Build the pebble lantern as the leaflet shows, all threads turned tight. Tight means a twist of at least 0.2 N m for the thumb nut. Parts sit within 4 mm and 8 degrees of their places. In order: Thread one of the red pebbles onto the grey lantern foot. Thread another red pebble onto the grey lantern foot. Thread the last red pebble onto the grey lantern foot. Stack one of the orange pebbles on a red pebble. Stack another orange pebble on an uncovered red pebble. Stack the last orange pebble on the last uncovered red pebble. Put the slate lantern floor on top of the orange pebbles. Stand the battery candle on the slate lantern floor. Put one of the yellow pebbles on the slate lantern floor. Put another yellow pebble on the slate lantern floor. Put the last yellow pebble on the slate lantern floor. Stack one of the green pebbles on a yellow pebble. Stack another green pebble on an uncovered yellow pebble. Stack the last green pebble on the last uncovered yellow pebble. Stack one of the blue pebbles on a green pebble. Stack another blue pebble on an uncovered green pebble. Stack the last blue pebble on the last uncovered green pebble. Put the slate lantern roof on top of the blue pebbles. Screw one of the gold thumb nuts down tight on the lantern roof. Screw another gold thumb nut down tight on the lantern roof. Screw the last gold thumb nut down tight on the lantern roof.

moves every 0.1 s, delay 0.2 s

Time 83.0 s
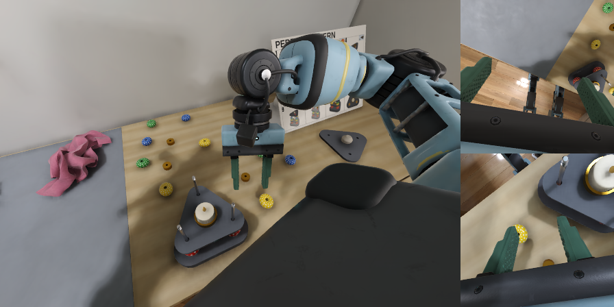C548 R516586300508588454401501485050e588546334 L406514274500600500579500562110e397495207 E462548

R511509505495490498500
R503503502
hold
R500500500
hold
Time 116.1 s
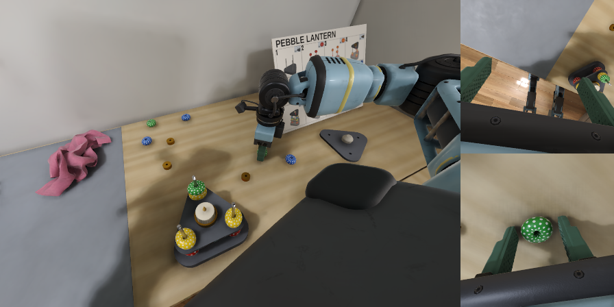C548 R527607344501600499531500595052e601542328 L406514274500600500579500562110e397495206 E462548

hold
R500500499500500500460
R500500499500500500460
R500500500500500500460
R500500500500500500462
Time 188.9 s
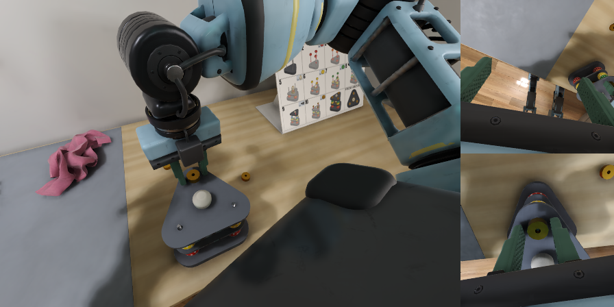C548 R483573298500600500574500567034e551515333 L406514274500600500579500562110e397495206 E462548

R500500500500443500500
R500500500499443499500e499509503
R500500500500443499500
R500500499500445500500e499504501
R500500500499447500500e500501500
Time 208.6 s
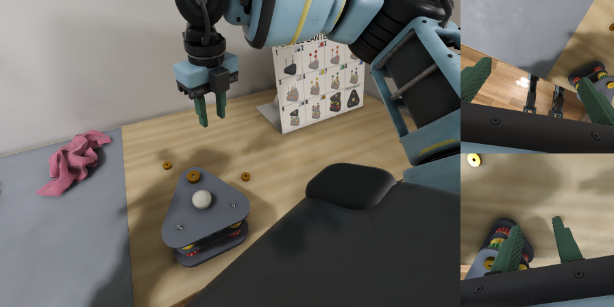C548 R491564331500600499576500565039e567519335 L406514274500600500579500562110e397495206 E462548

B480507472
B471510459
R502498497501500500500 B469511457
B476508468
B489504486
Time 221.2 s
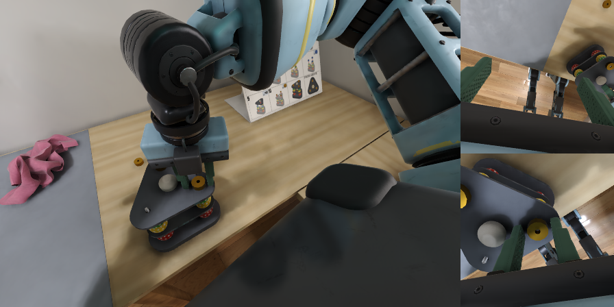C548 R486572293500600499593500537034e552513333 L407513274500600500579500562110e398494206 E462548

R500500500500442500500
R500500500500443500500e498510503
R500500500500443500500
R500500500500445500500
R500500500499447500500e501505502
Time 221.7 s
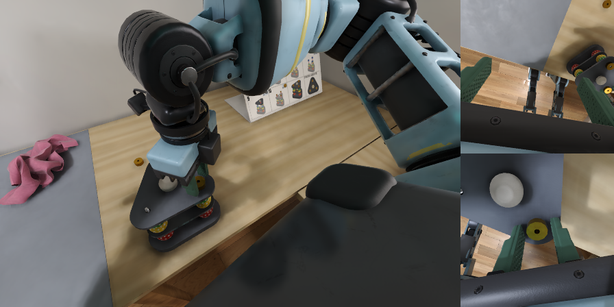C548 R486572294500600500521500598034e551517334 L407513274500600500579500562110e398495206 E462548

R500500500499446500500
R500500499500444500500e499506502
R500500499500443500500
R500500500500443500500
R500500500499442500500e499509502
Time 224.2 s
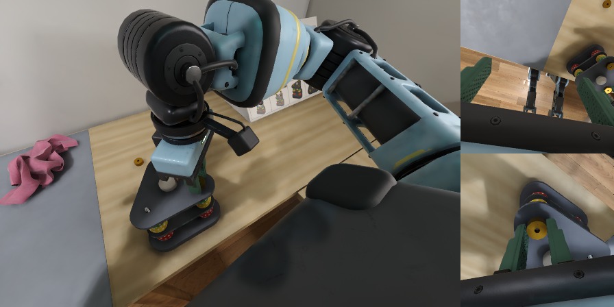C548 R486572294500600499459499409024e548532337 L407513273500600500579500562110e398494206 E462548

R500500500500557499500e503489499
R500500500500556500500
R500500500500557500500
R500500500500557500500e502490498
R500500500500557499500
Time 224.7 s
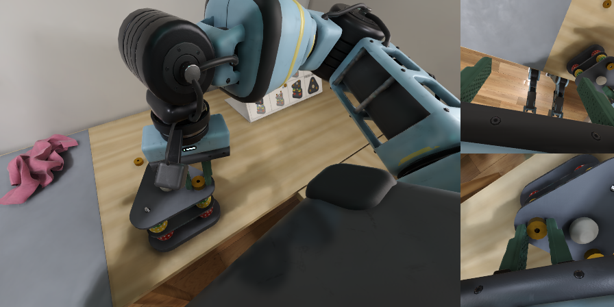C548 R486572293500600499400500494024e550526336 L407513273500600500579500562110e398494206 E462548

R500500500500558499500e502486497
R500500500500557499500
R500500500500557500500
R500500500500557500500
R500500500500557500500e501488496
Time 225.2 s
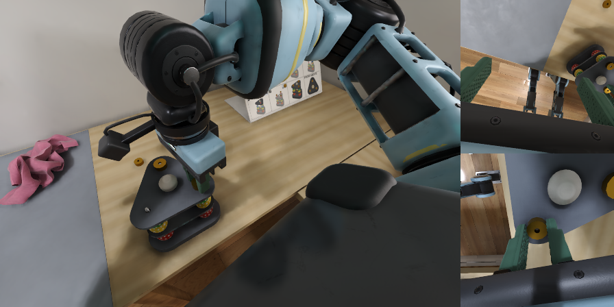C548 R486572294500600499449501586024e551521335 L407513274500600500579500562110e398495206 E462548

R500500500500558499500
R500500500500557499500
R500500501501557500500e501486495
R500500501501557500500
R500500501501557499500
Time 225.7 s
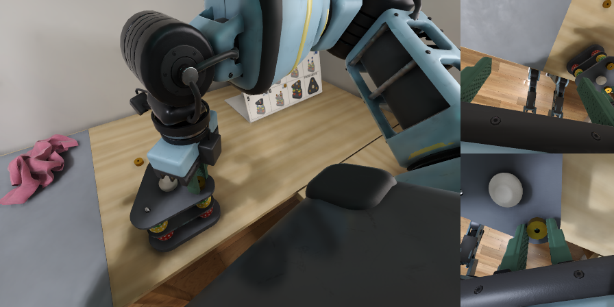C548 R486572293500600499553501585024e552514333 L407513274500600500579500562110e398495206 E462548

R500500501500557499500e502486495
R500500501500557500500
R500500501501558500500
R500500501501557499500e500485493
R500500501501555499500
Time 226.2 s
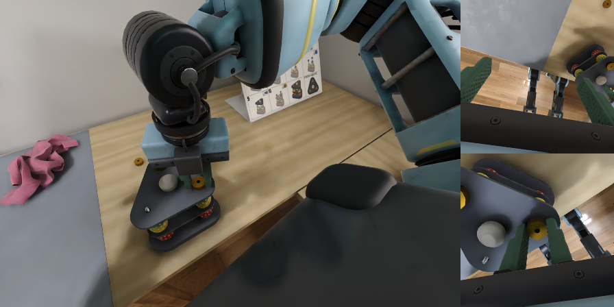C548 R486572293500600499600500492024e553507331 L407513274500600500579500562110e398495207 E462548

R500500501500538499500
R500500501500515500500
hold
hold
R500500501500475500510
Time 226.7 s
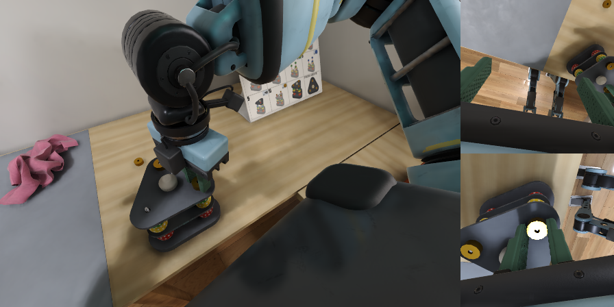C548 R486572293500600499580500440024e553503329 L407513273500600500579500562110e398494207 E462548

R500500501500451500500e498521510
R500500500500444500500
R500500500500443500500
R500500499500442500500
R500500499500443500500
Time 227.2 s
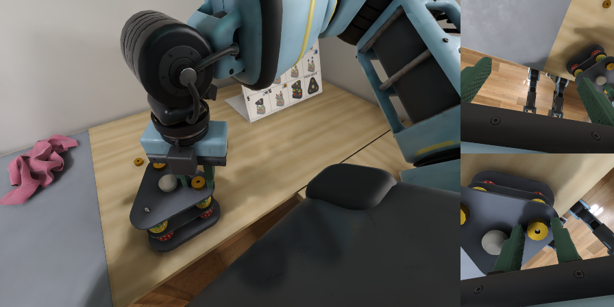C548 R486572294500600499599500516034e552512332 L407513274500600500579500561110e398495206 E462548

R500501500500443500500e499511504
R500501500500442500500
R500500500499443500500
R500500500499444500500e499510503
R500500500500445500500e500502501
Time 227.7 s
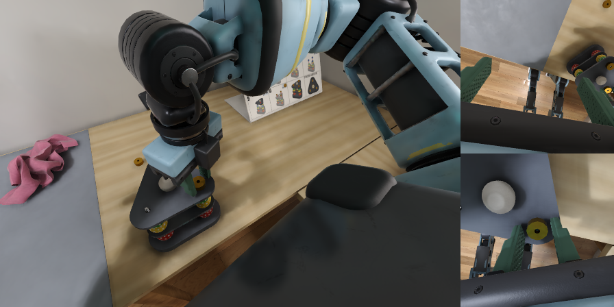C548 R486572293500600499531501595034e551519335 L407513273500600500579500562110e398494206 E462548

R500500500500447500500
R500500500500446500500e499507502
R500500500499444501500
R500500500500443500500
R500500500500443500500e498509502
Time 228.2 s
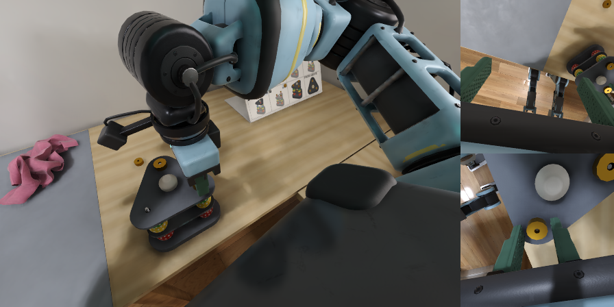C548 R486572294500600499433501574034e550523336 L407513274500600500579500562110e398494206 E462548

R500500500500443500500
R500500500500443500500
R500500500499443500500e498508501
R500500500499442500500
R500500500500443500500
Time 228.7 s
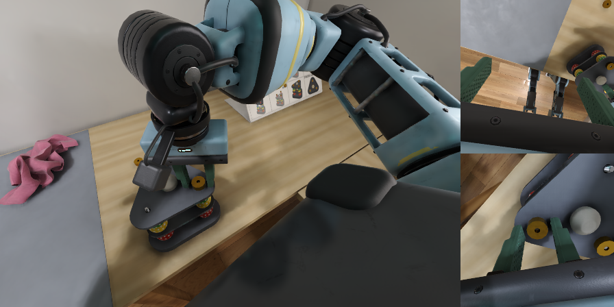C548 R486572294500600499403500474034e549528336 L407513273500600500579500562110e398494206 E462548

R500501499500443500500e497509501
R500500499500443500500
R500500500500443500500
R499501500500443500500e498507501
R499500500500444501500
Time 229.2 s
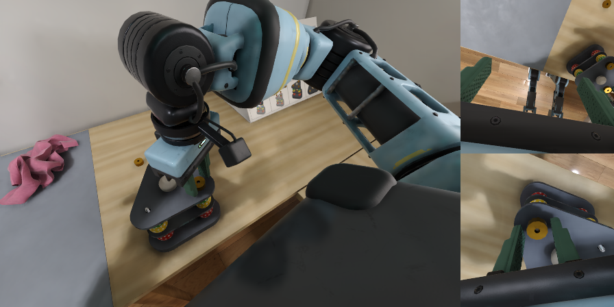C548 R486572293500600499478499402034e547534337 L407513274500600500579500561110e398495206 E462548

R500500500500462500500
R501500500500486500500
hold
hold
R500500500500524500466
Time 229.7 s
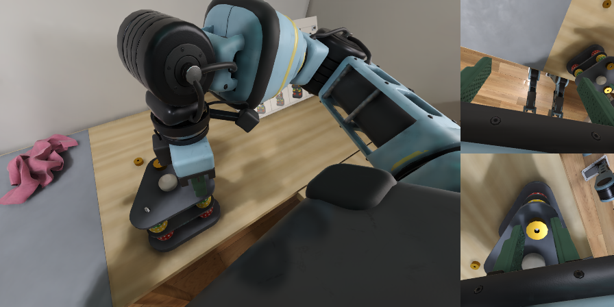C548 R486572293500600499533499406034e547535337 L407513273500600500579500562110e398494206 E462548

R500500500500549499500e502493500
R500500500500557499500
R500500500500557500500e503489499
R500500500500557500500
R500500500500557500500
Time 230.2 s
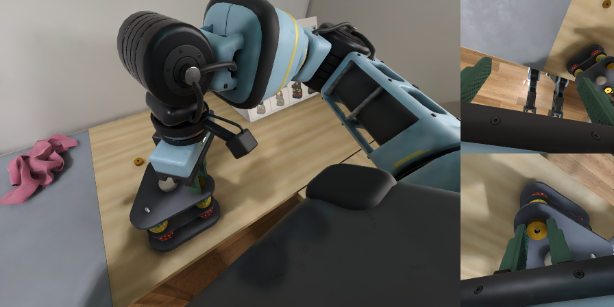C548 R486572293500600499456499410024e548532337 L407513274500600500579500561110e398494206 E462548

R500500500500557500500e502489498
R500500500500557500500
R500500500500557500500
R500500500500557499500e503490499
R500500500500558499500
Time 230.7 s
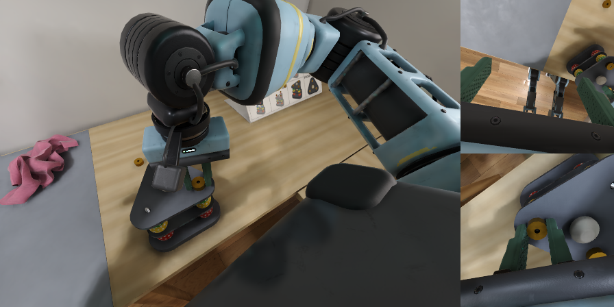C548 R486573294500600499400500497024e549528336 L407514274500600500579500562110e398495206 E462548

R500500500501558499500
R500500500501558499500e501489498
R500500500500558500500
R500500500500557500500e503487497
R500500500500557500500
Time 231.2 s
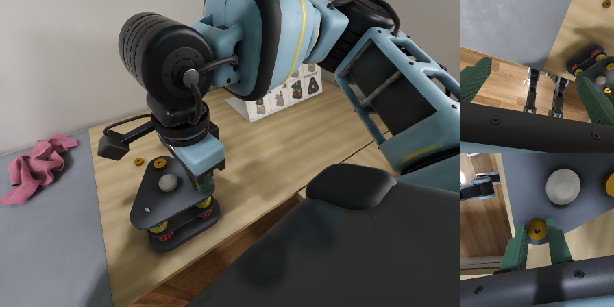C548 R486572293500600499452501588024e551522335 L407513274500600500579500561110e398495206 E462548

R500500500500557500500
R500500500500558500500e503489497
R500500500500558500500
R500500501500557499500
R500500501500557499500e501486495
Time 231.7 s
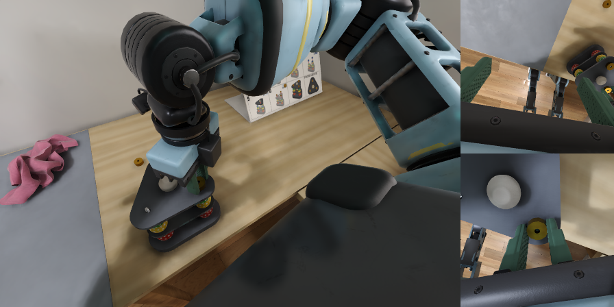C548 R486572293500600499547501588024e552516334 L407513274500600500579500562110e398494206 E462548

R500500501501557500500
R500500501501557500500
R500500501500558500500
R500500501500558499500e501484493
R500500501501553499500
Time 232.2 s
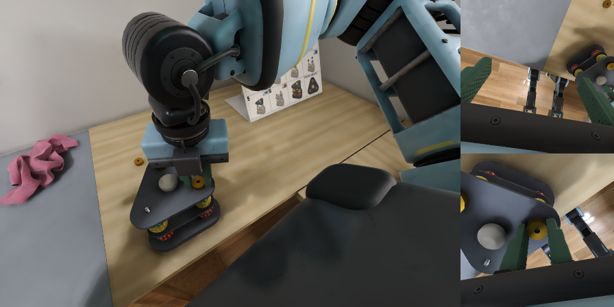C548 R486572293500600499600500499024e553510332 L407513274500600500579500562110e398494207 E462548

R500500501501533500500
R500500501500511500500
R500500501500502500500
hold
hold
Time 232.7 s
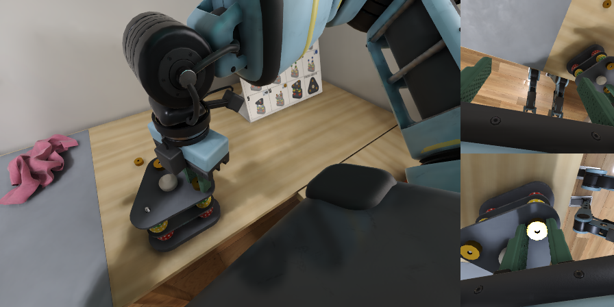C548 R486572293500600499581500441024e553505329 L407513273500600500579500562110e398494207 E462548

R500500501500475500510
R500500501500451500500
R500500500500443500500
R500500499500443500500e498510504
R500500499500442500500
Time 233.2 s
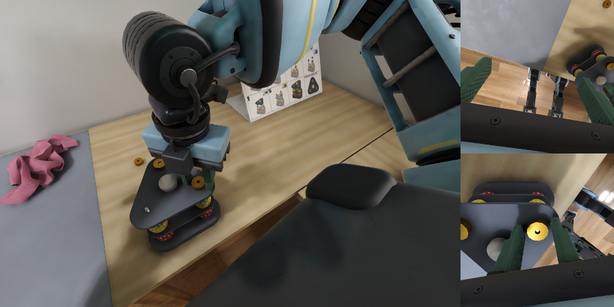C548 R486572294500600499600500494034e553510331 L407513273500600500579500562110e398494206 E462548

R500500500500443500500
R500501500500443500500e497512504
R500500500500442500500
R500500500500442500500
R500500500499443500500e499510503
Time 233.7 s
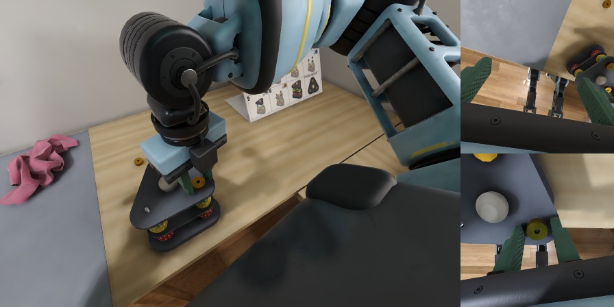C548 R486572293500600499550500587034e551516334 L407513274500600500579500561110e398494206 E462548

R500500500499443500500
R500500500500443501500
R500500500500443501500e500510503
R500500500500443500500
R500500500500443500500
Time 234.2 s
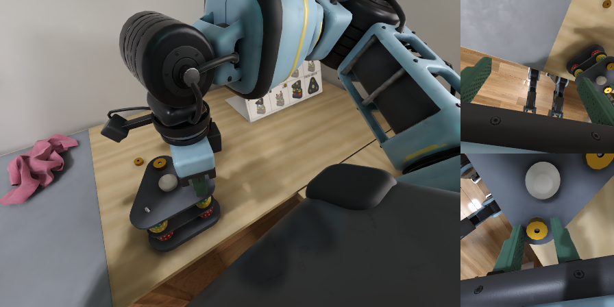C548 R486572293500600499446500584034e551522335 L407513273500600500579500562110e398494206 E462548

R500501500500443500500e498510502
R500500500500443500500
R499500500500443500500e497508501
R500500500500443500500
R500500500500442500500
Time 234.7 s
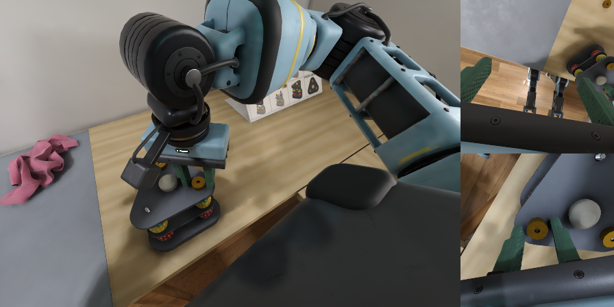C548 R486572294500600499400500491034e549527336 L407513274500600500579500562110e398495206 E462548

R500500500500442500500e498508501
R500500499500443500500
R500500499500443500500
R500500500500442500500e497507500
R500501500500442500500
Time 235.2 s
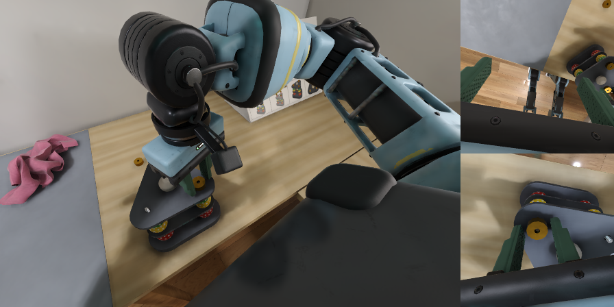C548 R486572293500600499462499407034e548533337 L407513274500600500579500561110e398494206 E462548

R500500500500447500500
R500500500500467500500
R500500500500488500500
hold
R500500500
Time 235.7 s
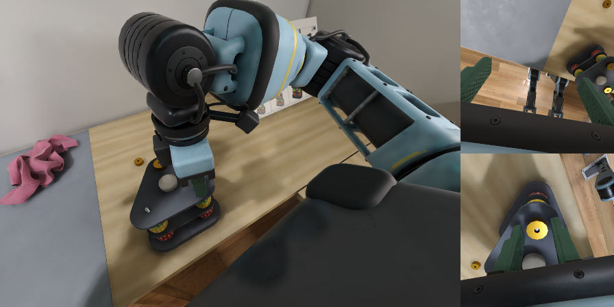C548 R486572293500600499535499406034e547536337 L407513274500600500579500562110e398495206 E462548

R500500500500505500466
R500500500500525500500e502494500
R500500500500546499500
R500500500500556499500
R500500500500557500500e502491499
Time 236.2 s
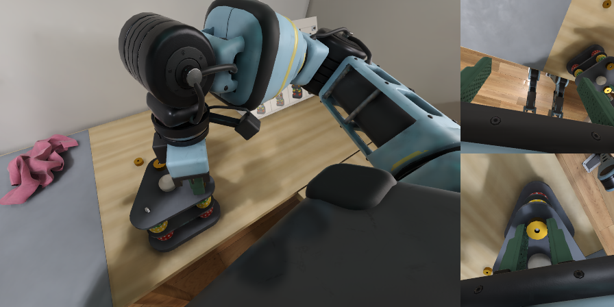C548 R486572293500600499499499400025e547534337 L407513273500600500579500562110e398494206 E462548

R500500500500557500500
R500500500500558500500e502490499
R500500500500558500500
R500500500500557500500e502489498
R500500500500558499500
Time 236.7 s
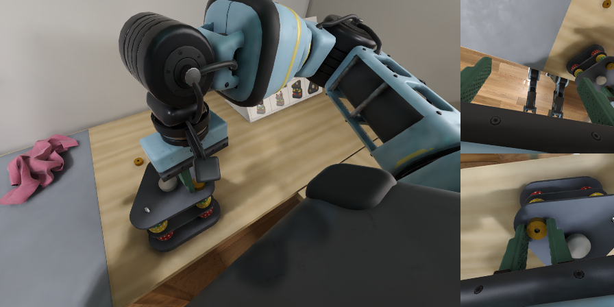C548 R486572294500600499411499455024e549530337 L407513274500600500579500561110e398494206 E462548

R500500500500557499500
R500500500500558500500e503489498
R500500500501558500500
R500500500500557499500
R500500500500557500500e501489497
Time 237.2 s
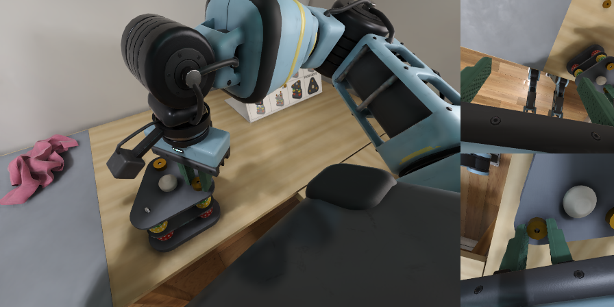C548 R486572294500600499419500559024e550524336 L407513273500600500579500562110e398495206 E462548

R499500500500558500500
R499500500500558500500e502488497
R499500500500558500500
R499500500500558500500
R500500501500558500500e503487496
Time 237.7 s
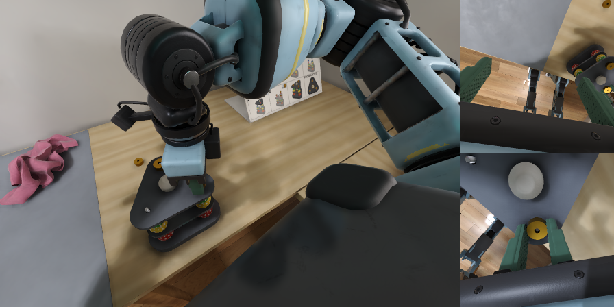C548 R486573293500600499515501599024e551518335 L407513274500600500579500562110e398495207 E462548

R500500501501557500500
R500500501501558500500
R500500501500558500500e501488495
R500500501500558499500
R500500501500557499500
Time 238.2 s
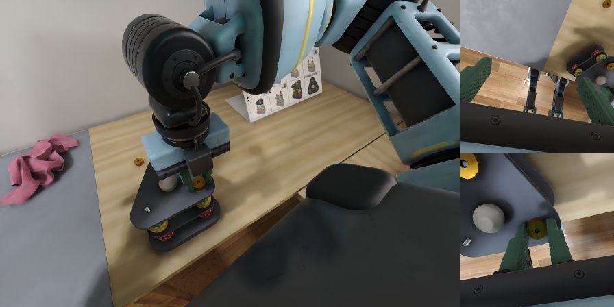C548 R486573293500600499595501531024e552512332 L407513274500600500579500562110e398494206 E462548

R500500501501557500500e501485494
R500500501501553500500
R500500501500533499500
hold
R500500501500502500500
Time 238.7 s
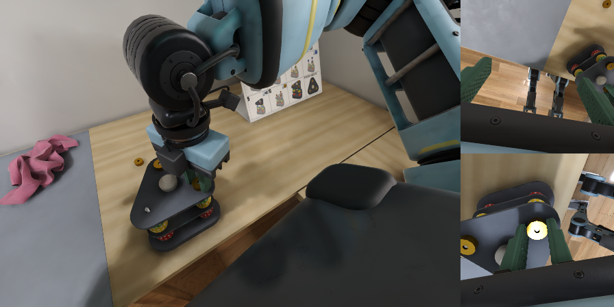C548 R486573293500600499581500442024e553506330 L407513274500600500579500562110e398495207 E462548

hold
hold
R500500501500499500510
hold
hold
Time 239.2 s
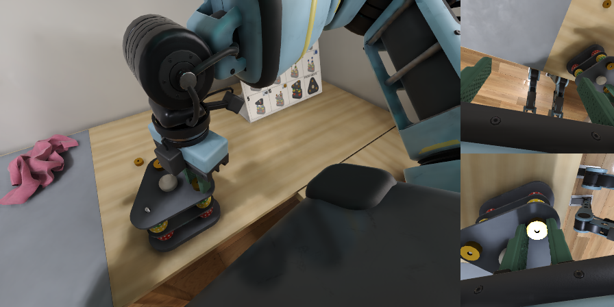C548 R486573293500600499580500440025e553506330 L407513274500600500579500562110e398495207 E462548

hold
R500500500500496500500
R500500500500476500500
R500500500500454500500e500508504
R500501500500445500500
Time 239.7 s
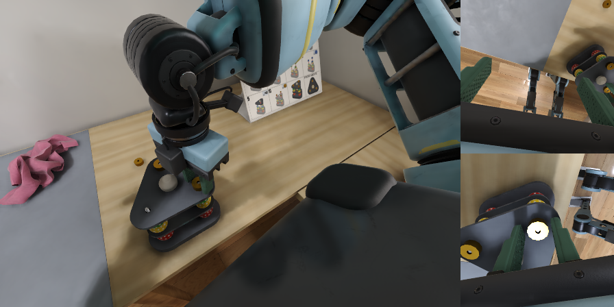C548 R486573294500600499585500447034e553506330 L407513274500600500579500562110e398495206 E462548

R500500500500444500500
R500500500500443500500
R500500500500443500500e499510504
R500500500500443500500
R500500499500444501500
